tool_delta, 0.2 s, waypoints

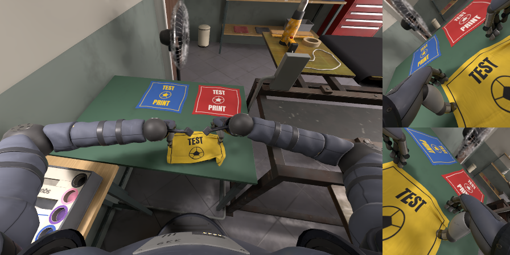R 118 537 374, 1 100 -1, -21 1 98, 59, tips 15 10 125, 21 85 126, 4 83 126, -13 85 121, -28 84 110. L -88 537 358, 0 100 -1, -6 -1 -100, 60, tips 15 -9 124, 21 -84 126, 4 -84 126, -13 -85 122, -29 -86 110. Base. Head 0 52. Camera 558, 0 79 62, 100 0 0

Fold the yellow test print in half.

R500500500500500500503t500498500i500501500m500502500r500501500l500504499 L500500500500500500503t500501500i500499500m500498500r500499500l501498499 B500500500 E499500
